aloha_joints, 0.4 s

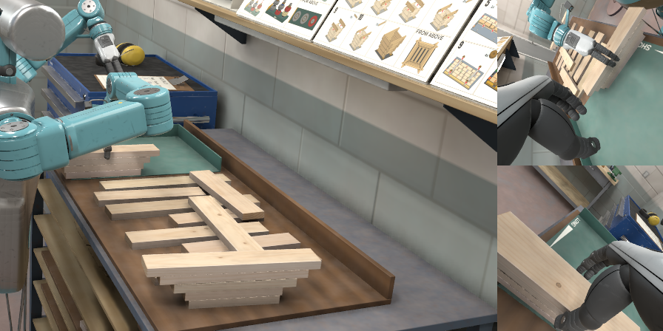R joints 113 -12 -93 80 100 -50 2, 389 234 84, 0 0 -100, -1 100 0, 71, tips 15 4 124, 21 89 126, 4 90 125. L joints 83 72 -28 82 113 -106 -77, 478 444 215, 34 0 -94, 0 100 0, 40, tips 15 -19 124, 21 -74 125, 4 -75 125. Torso joints 203. Base. Camera -123 -1660 696, 43 85 -31, 90 -42 10
[1.445, 1.253, -0.488, 1.426, 1.970, -1.851, -1.336, 0.42, 0.015, -0.019, 0.124, 0.021, -0.074, 0.125, 0.004, -0.075, 0.125, 1.973, -0.213, -1.620, 1.395, 1.739, -0.875, 0.028, 0.73, 0.015, 0.004, 0.124, 0.021, 0.089, 0.126, 0.004, 0.090, 0.125, 0.203, 0.000, 0.000, 0.000]

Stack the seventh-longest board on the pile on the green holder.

[1.445, 1.253, -0.488, 1.426, 1.970, -1.851, -1.336, 0.42, 0.016, -0.019, 0.124, 0.021, -0.074, 0.125, 0.004, -0.075, 0.125, 1.983, -0.212, -1.604, 1.391, 1.748, -0.890, 0.025, 0.72, 0.015, 0.005, 0.124, 0.021, 0.089, 0.126, 0.004, 0.089, 0.125, 0.203, 0.000, 0.000, 0.000]
